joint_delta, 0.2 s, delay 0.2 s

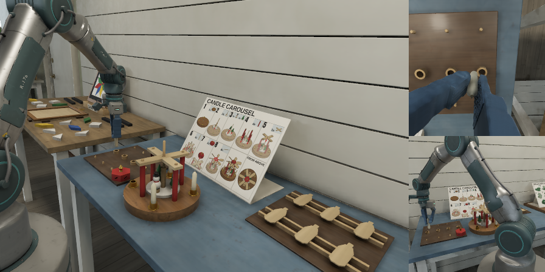R joints -21 29 94 0 56 55, 565 204 95, 1 0 -100, 56 83 0, 12. Torso joints 59. Base. Camera -133 -573 442, 84 44 -31, 48 -87 7

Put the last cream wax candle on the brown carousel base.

R572375658504471604488 B500500500
